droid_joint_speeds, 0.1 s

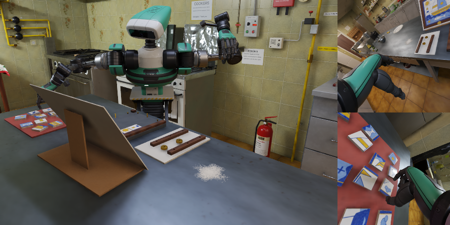R joints 117 122 -107 131 41 -91 58, 286 -567 41, -23 -17 -96, 56 -83 2, 36, tips 15 12 124, 15 81 125, 6 43 74, -10 40 66, -21 39 60. L joints 102 99 -46 126 96 -88 29, 379 366 307, 16 0 -99, -99 0 -16, 96, tips 15 12 123, 21 -106 124, 4 -106 125, -13 -107 122, -28 -104 102. Torso joints 218. Base. Camera 1627 68 468, -94 2 -34, 3 100 -1

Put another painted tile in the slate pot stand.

[0.18, 0.04, -0.03, 0.02, 0.00, -0.09, -0.10, 0.62, 0.000, 0.000, 0.000, 0.000, 0.000, 0.000, 0.000, 0.000, 0.000, 0.000, 0.000, 0.000, 0.000, 0.000, 0.000, 0.04, -0.06, 0.07, -0.04, 0.01, -0.09, 0.00, 0.00, 0.000, 0.000, 0.000, 0.000, 0.000, 0.000, 0.000, 0.000, 0.000, 0.000, 0.000, 0.000, 0.000, 0.000, 0.000, -0.020, 0.000, 0.000, 0.00]
